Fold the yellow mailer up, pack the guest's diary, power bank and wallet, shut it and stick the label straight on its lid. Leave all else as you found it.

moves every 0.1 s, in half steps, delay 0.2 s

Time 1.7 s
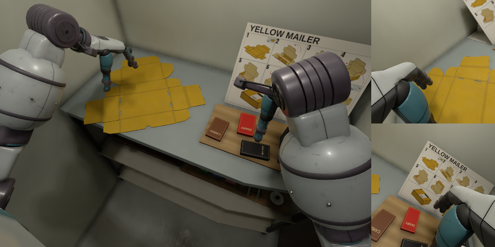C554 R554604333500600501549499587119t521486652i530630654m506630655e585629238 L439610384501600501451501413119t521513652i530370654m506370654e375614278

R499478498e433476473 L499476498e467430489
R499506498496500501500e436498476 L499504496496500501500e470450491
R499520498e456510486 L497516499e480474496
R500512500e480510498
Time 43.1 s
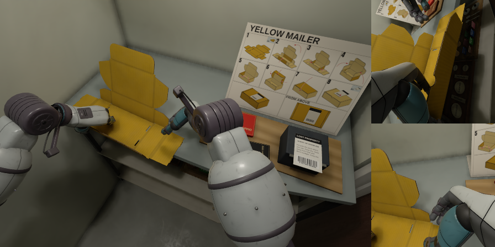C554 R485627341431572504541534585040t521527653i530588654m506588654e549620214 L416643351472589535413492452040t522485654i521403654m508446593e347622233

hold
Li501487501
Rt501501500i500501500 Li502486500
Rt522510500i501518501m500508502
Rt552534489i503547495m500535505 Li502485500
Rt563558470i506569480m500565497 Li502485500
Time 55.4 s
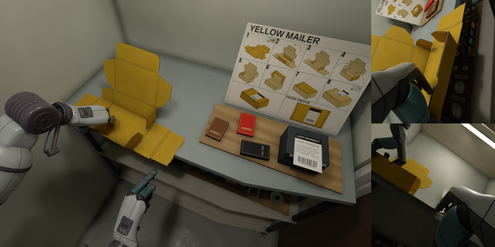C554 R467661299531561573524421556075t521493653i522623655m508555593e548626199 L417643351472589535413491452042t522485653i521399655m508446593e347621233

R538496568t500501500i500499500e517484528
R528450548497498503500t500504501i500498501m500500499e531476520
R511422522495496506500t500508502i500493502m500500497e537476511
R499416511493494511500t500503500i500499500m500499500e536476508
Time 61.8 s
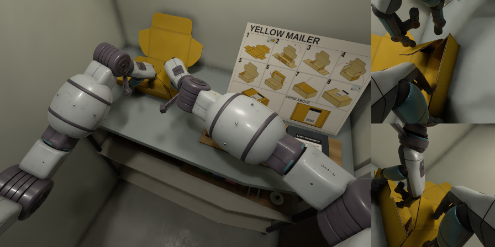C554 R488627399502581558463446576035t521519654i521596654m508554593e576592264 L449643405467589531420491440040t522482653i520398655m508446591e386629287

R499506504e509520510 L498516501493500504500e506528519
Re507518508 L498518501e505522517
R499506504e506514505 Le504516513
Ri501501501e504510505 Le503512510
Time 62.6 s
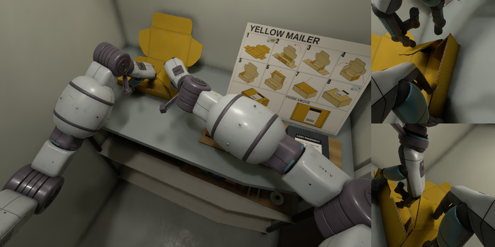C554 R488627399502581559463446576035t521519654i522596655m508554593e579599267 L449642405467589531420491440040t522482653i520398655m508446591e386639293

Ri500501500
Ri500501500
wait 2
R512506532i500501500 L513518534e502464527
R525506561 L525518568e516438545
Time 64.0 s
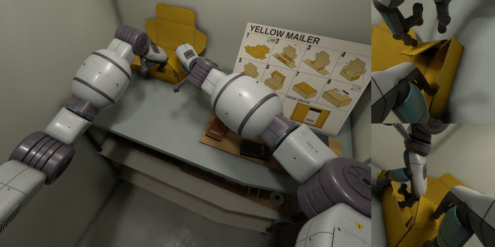C554 R498627425502581558463446576036t522519654i521598655m508554593e569591278 L461642434466589529420489440040t522485653i521404654m508446591e407609309

R507506521 L509514522
R503506518 L508514519
R502506514 L507514515
hold
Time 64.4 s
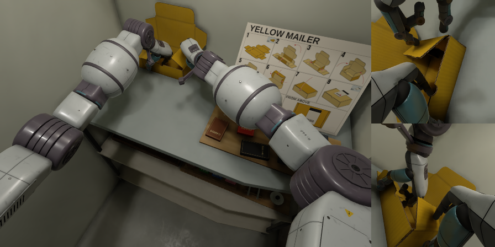C554 R501627431502581559463446576035t522519654i521596655m508554593e566590280 L463642441466589529421489440040t522486653i521405654m508446591e412603311

hold
Ri501500500
hold
R492510507498496492500t500501500i500498500
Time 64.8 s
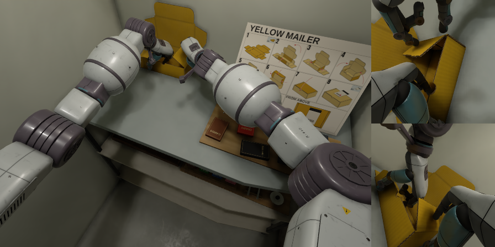C554 R502627432502581559463446576035t522519654i521596655m508554593e566589281 L464642442466589530421489440041t523487653i521404655m508446591e414600312

R480514510492488480500t500505499i500495499m500500498
R471518515487484471500t500510499i501489499m500500496
R474516517485482467500t501517497i502483497 L499514504
R481520514484480467500t501516497i502484497m500500496
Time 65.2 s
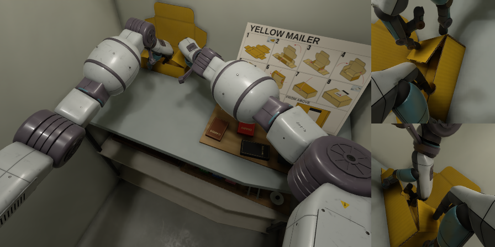C554 R499628433506582557455451575031t522522653i522594654m508554592e564586283 L464642442465589530421489440041t523487653i521404655m508446591e414600312

R492518513484478469500t502512498i502489498m500500496
R493518513485476471500t502508499i500496500m500500496e448432529
R495518512485476473500t502505500i500500501m500500496e453460523
R497518511488476476500t502509499i500497500m500500496
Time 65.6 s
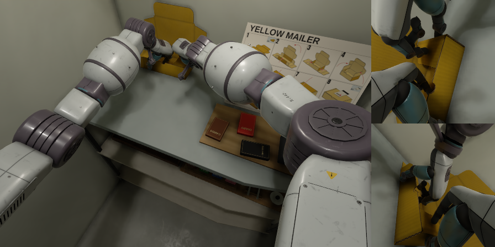C554 R497631434517585551436470571015t520531652i524580652m509554586e555569290 L464642442465589530421489440041t523486653i521403655m508446591e414600312

R499522509489478478500t501508499i500498500m500500496
R500526508490480480500t501514497i501493498m500500497
R500524508492480481500t502512497m500501497
R500526508492480481500t502514497i501491498
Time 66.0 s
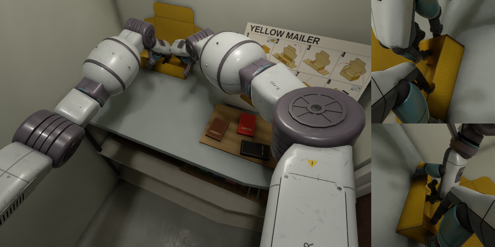C554 R497633435524585548422487561014t521532652i524579653m509554582e548566293 L464642442465589530421489440041t523486653i521403655m508446591e414600311

R499530509493478479500t502512498i501493499m500502498
R498534507495482483500
R497532505t501509499i500499501
R497524505t502512497i500497499
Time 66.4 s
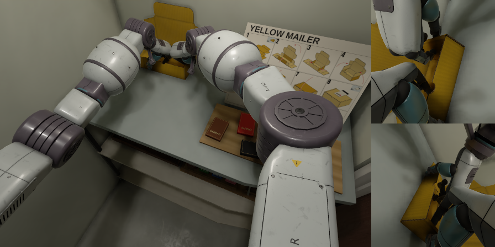C554 R498636436529583548413501550009t521535652i524573652m509556579e543570295 L464642442465589530421489440041t523486653i521403655m508446591e414600311

R499518504498500501500i500497499
Rt503517496i501491497
R500514506t504518495i502489496
Rt504519495i502488496
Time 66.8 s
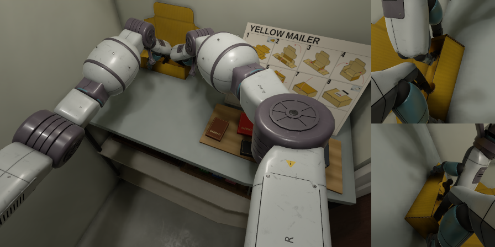C554 R498638436529582548412503548008t520536652i524574652m509556578e542572296 L464642442466589530421489440041t523486653i521403655m508446591e414600311

R500514506t504523494i502484495
R502512506
hold
R502514508
R502514508
R504514507
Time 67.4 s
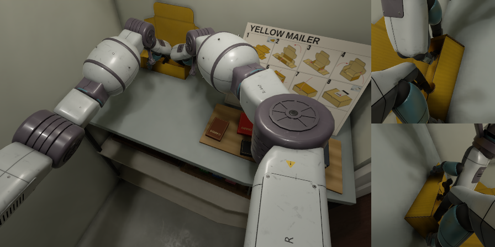C554 R498637436529583548412503548007t520537652i524573653m509556578e542572296 L464642442466589530421489440041t523486653i521403655m508446591e414600311

R505514509
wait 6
R504510507501500502500t503517495i502489497
R506508506501498502500t503514496i501493498
R506504506501498504500t503511497i501495498
R506502506501498504500t501507498i500497499
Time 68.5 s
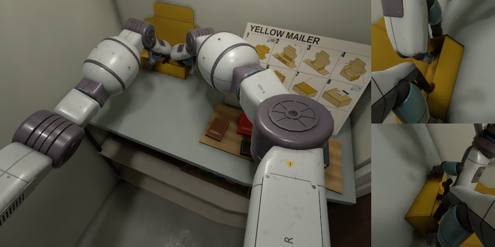C554 R498637436529583548412503548007t521537652i524573653m509556578e542572296 L464642442466589530421489440041t523485653i521402655m508446591e414600311

R502504506t500502500i500498500
R497506505499500498500t499499500i500499500
R495508506497500497500i501500500
R496510508497500497500t499500500i500501500
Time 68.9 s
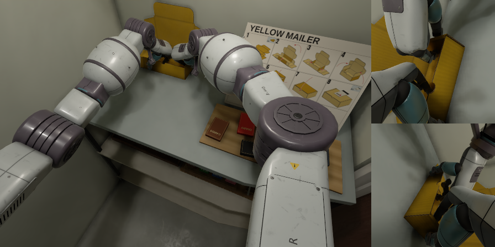C554 R499637436526583550411501546007t522537652i524575653m509556578e544573295 L464642442466589530421489440041t523486653i521403655m508446591e414600311

R498512507t499500500i500501500
R499514504499500498500t499500500i499502500e494494502
R501514504t500501499e498498501
R501514504t501502500i499505501m500498510e498500501
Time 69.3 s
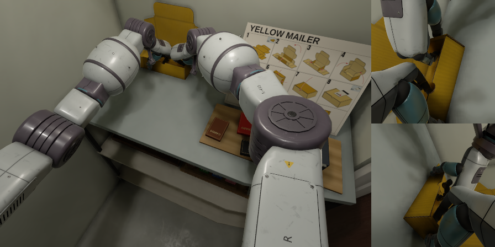C554 R498637437528583549411503546012t521533653i524576653m509556578e541573296 L464642442466589530421490440041t523486653i521403655m508446591e414600311

Rt501504500i500502501m500498514
Rt501507499i500497499m500499510
Rt501511498i501489498m500501500
R504506505t501517496i502483495m500500496
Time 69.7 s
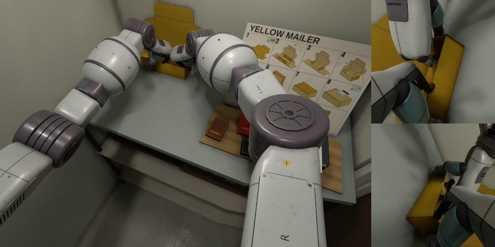C554 R498639437529583549411503546014t521533653i523581654m509554587e541573296 L464642442466589530421490440041t523486653i521403655m508446591e414600311

Rt502523493i503479493m500500496
R502504506t502523493m500500496
R502504506t502524492i503481493m500500496
Rm500500496
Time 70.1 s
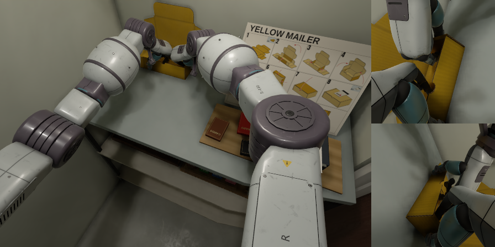C554 R499639437529583549411503546008t521536653i524575653m509554587e541573296 L464642442466589530421490440041t523486653i521403655m508446591e414600311

R502504506t502523493m500500496
hold
R502502506
Rt501522493i503484494m500501498
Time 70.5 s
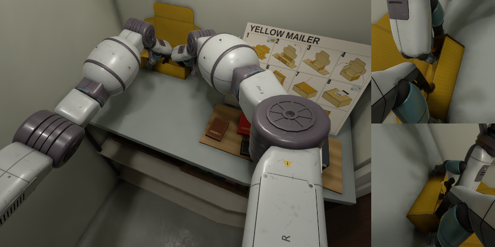C554 R499639437528583549411503546005t522538652i524573653m509554582e541573296 L464642442466589530421490440041t523486653i521403655m508446591e414600311

R500502506
R498502507
Rt500521493i502486495
R496502508
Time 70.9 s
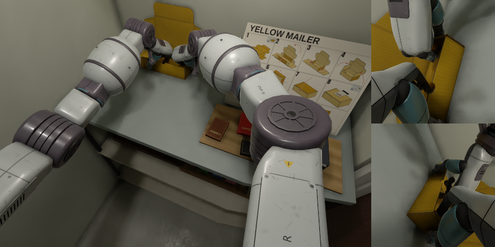C554 R500639436529583548411504546000t523542652i525569652m509555579e542573296 L464642442466589530421490440041t523486653i521403655m508446591e414600311

hold
Rt500521493
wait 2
L500510500t499497500m500500501
L499506498t499500500i501493500
L499502496t499503500i501492500m500500501
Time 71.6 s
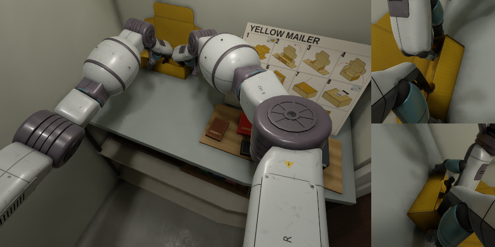C554 R500639436529583548411504546000t523543652i525567652m509556578e542573296 L464642442466589530421490440041t523486653i521403655m508446591e414600311

Rt500516495i502491496 L498494494t499505500m500500501
R500504506501500502500t500505499i501497499 L493470483i500495500
R505504503t500499500i500499500 L487442473
R508504500501500504500 L486418469
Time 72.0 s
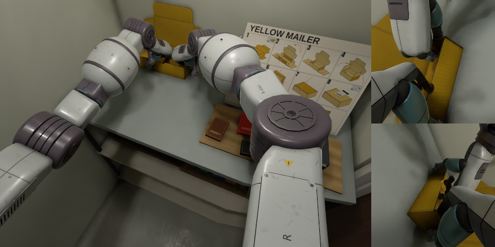C554 R499639437528583548411504546000t523543652i525567652m509556578e542573296 L464642441465589529421489440046t522488653i522396655m508446592e412602311

R508504498t500501500 L486406469
R508504498503500503500 L479414458
R508504498 L468436443
R506508498i500497499 L454460426
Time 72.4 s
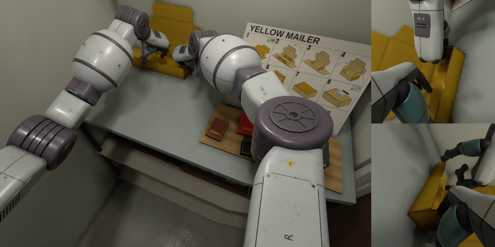C554 R500639437527583549411502546000t523541652i525568652m509556578e543573295 L461628435465589530420489441050t521490653i521394655m508446593e406605311

R502514499i501497499 L445472417
R502520499t501503499i501496499 L441480412
R502524499 L443482411
R502524499t501504499i500496499 L445482410
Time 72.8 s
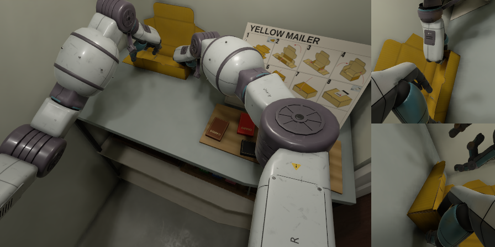C554 R501639436526583550411500546000t523541652i525568652m509556578e545574295 L453617422466589530420489441050t521490653i521394655m508446593e394614308

Rt500503500i499504502m500498516 L447484416
R500518500t500512497i500496499m500498513 L464490446
R499514503t501521494i502487495m500499509 L485496479
R499514509t502523492i503482492m500502500
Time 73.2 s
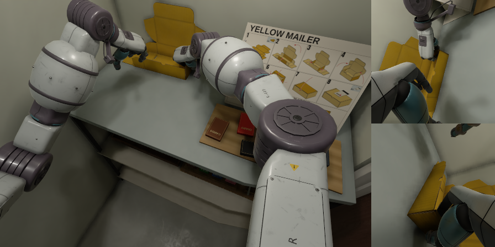C554 R501640436526583549411500546000t522541652i525568653m509555578e544574295 L442613404466589530420490441050t521490653i521394655m508446593e381624302

R499512511t502523492i503481492m500501498
R497506511m500501497 L499504504
R496502508m500501497
R491500486501498502500
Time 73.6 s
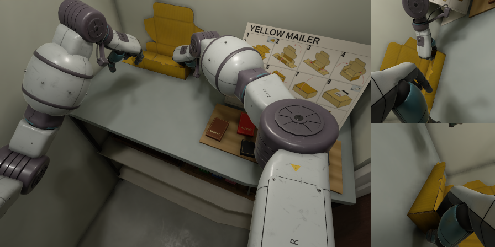C554 R500639436526583549411500546000t522544652i525567653m509555582e544574295 L440612401465589529420489441050t521490653i521394655m508446593e379625302

R486502460e545472482
R483502440500498500500
R479500433500496500500
R480500435
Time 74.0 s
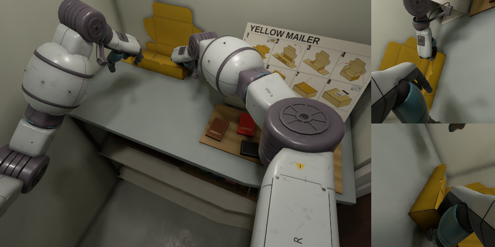C554 R498639434526583550411500546000t522545652i525569653m509556580e548572293 L440613401465589529420488441050t521490653i521394655m508446593e379625302

R481502439
R481500439498498501500e537464478
R482500441e531466480
R488500460
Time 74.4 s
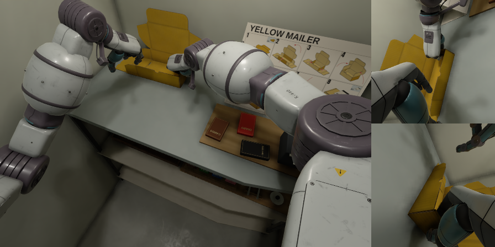C554 R494639421525582551411500545000t522545652i525568653m509556580e558565288 L440613401465589529420488441050t521490653i521394655m508446593e379625302

hold
hold
R501502502498498501500
hold
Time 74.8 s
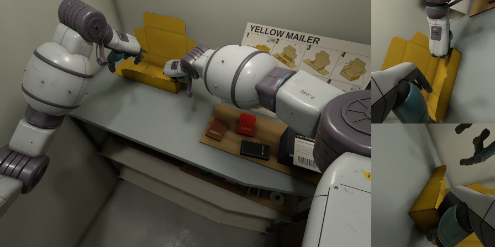C554 R492639412524583551410500544000t522545652i525568653m509556580e562560286 L440612401465589529420488441050t521490653i521394655m508446593e379625302

Rt502519493i503483493m500500499
Rt502521492i503482492
Rt502522492i504480492
hold
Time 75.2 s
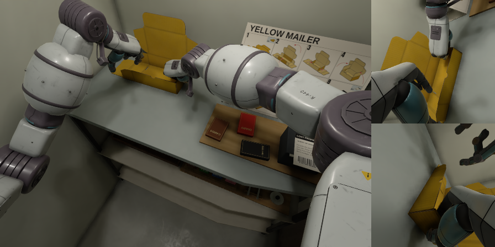C554 R492639412524583550410500543000t522545652i525569653m509556579e562561286 L440613401465589529420488441050t521490653i521394655m508446593e379625302

R499500498 L501498497
hold
hold
hold
R500502500499500498500
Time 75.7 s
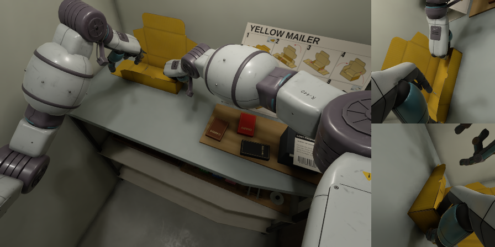C554 R492639412524583550410499543000t523545652i527569654m509556579e562560285 L440612401465589529420488441050t521490653i521394655m508446593e379625302

L501502502
R500504500e498496501 Le495494497
Re496498501 L500502500
Re496492499 L500502500e494488494
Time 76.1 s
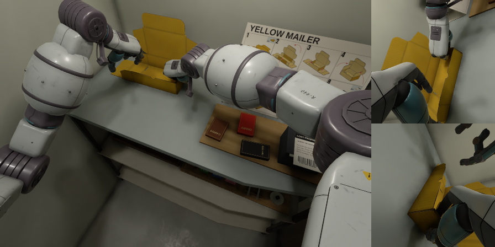C554 R492639412524583550410500544000t523545652i527569654m509556579e562560286 L440613401465589529420488441050t521490653i521394655m508446593e379625302

R500506500e494490500 Le497490490
Re492488500 Le496486489
Re490486501 Le497482484
Re487486500 L500506500e497480482
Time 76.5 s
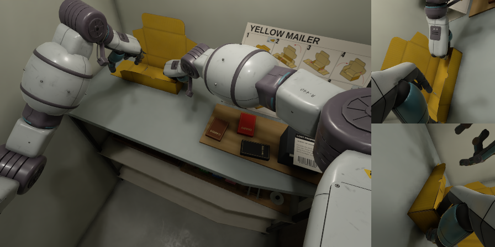C554 R492639412524583550410500544000t523545652i527569654m509556579e562559286 L440613401465589529421488440050t521490653i521394655m508446593e378623301

R500508500e487484500 Le496476480
Re485484500 Le495474478
R499508498e483482499 Le495470478
Rt502521492i501480491e480482498 L500504500e495468478
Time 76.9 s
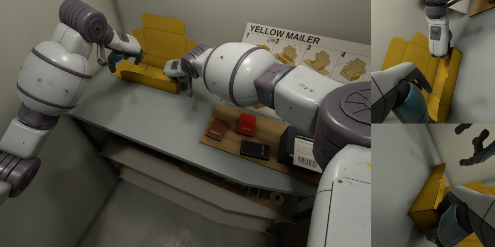C554 R492639412524583550410500544000t523545652i527569654m509556579e559556286 L440613401465589529421488440050t521490653i521394655m508446593e378619297

R499510498e478486496 Le497468476
Re475486495 Le497464476
Re473488494 Le499462475
Re472492492 Le499460475
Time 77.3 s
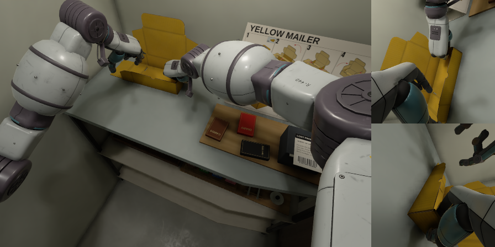C554 R492639412524583550410500543000t522545652i525568654m509556579e556552285 L440613401465589529421488440050t521490653i521394655m508446593e377613293

Re469496489 L500504500e501458475
Re466500485 Le501454475
Re461502483 L500502500e504452474
R500506500e461506481 L500502500e505454475
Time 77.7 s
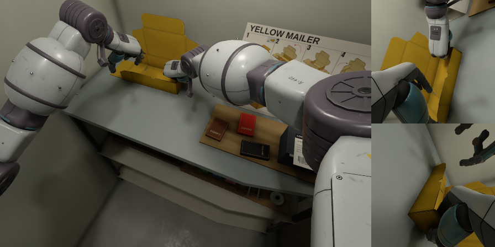C554 R492639412524583550410500543000t522545652i525568653m509556579e550549283 L440613401465589529421488440050t521490653i521394655m508446593e377604288

Re461508481 L500500500e506458477
R500504500t503520493i503482493e463510482 Le505464482
R500502500t504520493i504482492e468508485 L498498501e505468484
Rt504522492i504480491e471508486 Le505474488
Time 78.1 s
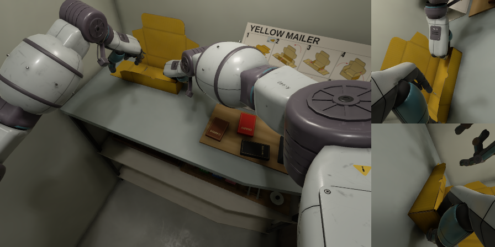C554 R492639412524583550410500543000t522545652i525568653m509556579e543550280 L440613401465589529421488440050t521490653i521394655m508446593e378595283

R501500502e476504491 L501496502
R500500500e483502493 L501494502
Re492500496
L501494502
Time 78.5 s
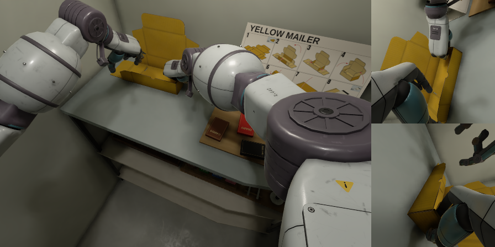C554 R492639412524583550410500543000t523545652i527568654m509556579e536552277 L440613401465589529421488440050t521490653i521394655m508446593e379589280

hold
hold
hold
hold
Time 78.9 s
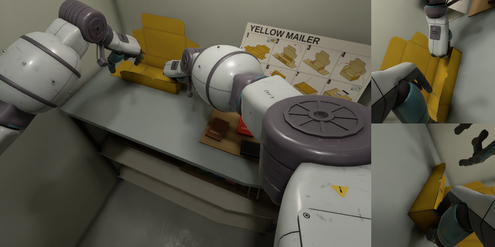C554 R492639412524583550410500544000t523545652i527568654m509556579e536552276 L440613400465589529421488440050t521490653i521394655m508446593e379589280

Lt502499500i500499500
L501496502t526485501i502487499m500499512
Lt558457490i506458488m498479546
Lt567428469i510446479m497420560
Lt540411448i510449471m498379529
